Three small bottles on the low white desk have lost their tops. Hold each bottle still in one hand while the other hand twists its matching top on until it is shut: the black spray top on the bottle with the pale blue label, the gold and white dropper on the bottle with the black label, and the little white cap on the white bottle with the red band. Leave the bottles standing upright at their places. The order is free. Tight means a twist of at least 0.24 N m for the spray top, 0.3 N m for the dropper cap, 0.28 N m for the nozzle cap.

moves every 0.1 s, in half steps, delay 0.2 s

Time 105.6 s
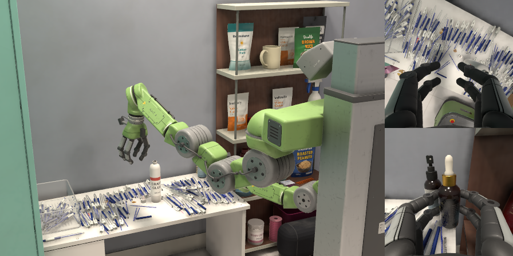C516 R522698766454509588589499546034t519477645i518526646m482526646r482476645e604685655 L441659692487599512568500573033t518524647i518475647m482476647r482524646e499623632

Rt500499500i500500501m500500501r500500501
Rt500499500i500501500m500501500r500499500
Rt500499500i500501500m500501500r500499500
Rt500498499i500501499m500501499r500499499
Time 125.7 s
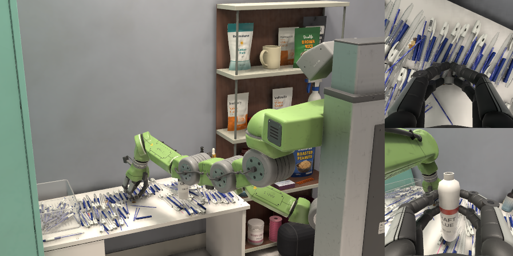C516 R490673691424509564565499576034t519476646i518526646m482525646r482476646e608688626 L437706712475594524569500573000t518508646i518495646m482484646r482518646e502650638

hold
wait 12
L501496498
L504490498
L505482496i500503498
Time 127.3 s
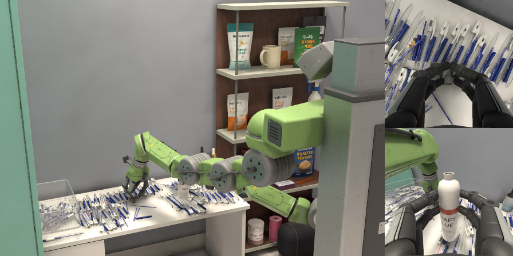C516 R490673691424509564565499576034t519476646i518526646m482525646r482476646e608688626 L437706712475594524569500573000t518508646i518495646m482484646r482518646e502650638

L512478491
L515476484
L514486485t500498499
hold
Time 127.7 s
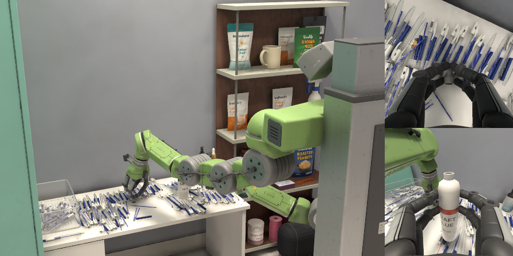C516 R490673691424509564565499576034t519476646i518526646m482525646r482476646e608688626 L438703712475594524569500573000t518508646i518495646m482484646r482518646e502651637

hold
hold
hold
hold
L500496500
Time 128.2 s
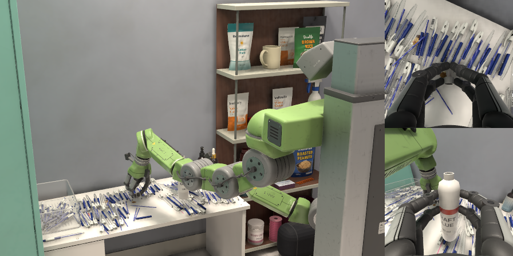C516 R490673691424509564565499576034t519476646i518526646m482525646r482476646e608688626 L439702710475594524569500573000t518508646i518495646m482484646r482518646e503654636

hold
hold
hold
hold
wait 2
